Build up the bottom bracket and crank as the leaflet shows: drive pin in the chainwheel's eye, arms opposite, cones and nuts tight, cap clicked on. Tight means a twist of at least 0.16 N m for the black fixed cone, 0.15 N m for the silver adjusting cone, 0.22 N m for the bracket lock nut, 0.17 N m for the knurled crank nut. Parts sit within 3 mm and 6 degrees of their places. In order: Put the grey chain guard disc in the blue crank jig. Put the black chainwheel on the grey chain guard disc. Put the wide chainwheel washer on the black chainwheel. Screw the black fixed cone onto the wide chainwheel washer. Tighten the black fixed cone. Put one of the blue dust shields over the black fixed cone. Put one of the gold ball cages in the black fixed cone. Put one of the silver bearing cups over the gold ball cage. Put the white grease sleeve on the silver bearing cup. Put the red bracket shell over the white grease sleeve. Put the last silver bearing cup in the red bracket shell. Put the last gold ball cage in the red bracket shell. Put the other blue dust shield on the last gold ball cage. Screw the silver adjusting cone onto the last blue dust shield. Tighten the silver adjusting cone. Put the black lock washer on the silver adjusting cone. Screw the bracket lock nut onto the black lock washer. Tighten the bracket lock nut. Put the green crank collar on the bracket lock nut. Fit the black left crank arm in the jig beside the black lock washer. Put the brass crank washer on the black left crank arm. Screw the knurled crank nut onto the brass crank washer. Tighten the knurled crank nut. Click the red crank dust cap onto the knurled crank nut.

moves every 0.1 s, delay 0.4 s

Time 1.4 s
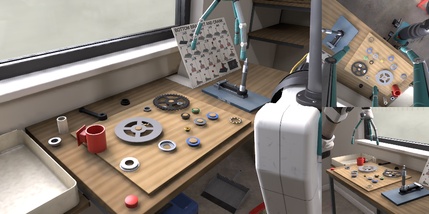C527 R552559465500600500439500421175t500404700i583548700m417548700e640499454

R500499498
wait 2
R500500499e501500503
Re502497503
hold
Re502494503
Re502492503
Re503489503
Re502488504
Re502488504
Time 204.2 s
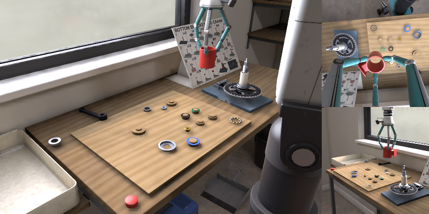C527 R548569499500600500401500486053t500468699i528516699m470517699e631475474

R561498531501520500500e518495480
R556499529501517500500
R546500523501513499500
R534500517501509499500
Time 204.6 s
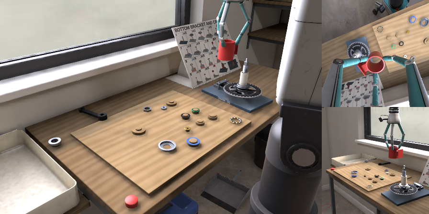C527 R567565509500600500401500514053t500468699i528516699m470517699e641469464

R520499509
hold
hold
hold
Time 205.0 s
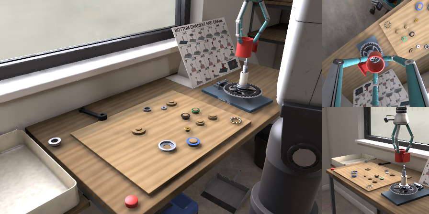C527 R586565519499600500406500534053t500468699i528516699m470517699e647467457

hold
hold
hold
hold
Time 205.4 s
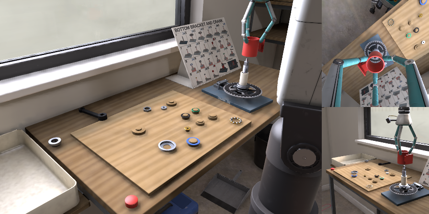C527 R591566521500600500407500538053t500468699i528516699m470517699e648467456

R498498499500500500500
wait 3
R499497498
hold
R499498499
R496502504500500499500
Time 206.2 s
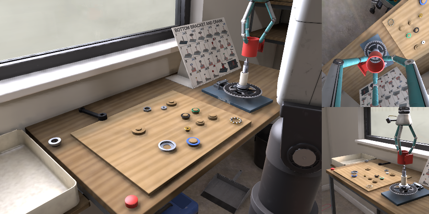C527 R591566522500600500407500538053t500468699i528516699m470517699e648467456

R494509509500500498500
R493523509500499497500
R494535506500498496500e485517521
R496545501500498496500e484517521
R496549500500498497500e482518522
R497550499500498496500e480516522
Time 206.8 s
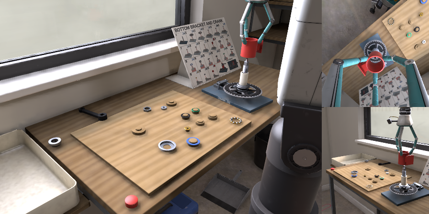C527 R590568523501600500407501538053t500468699i528516699m470517699e646467458

R497547498500498497500e480517521
R498539498e483514517
R499528498e487513513
R500515498501499499500
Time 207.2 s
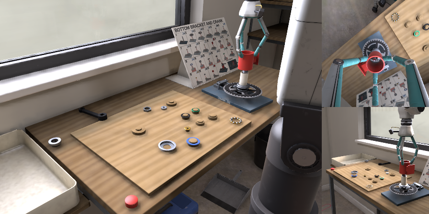C527 R589583525505600499407505536053t500468699i528516699m470517699e642472464

hold
R500500498
hold
Ri481486494m522488494
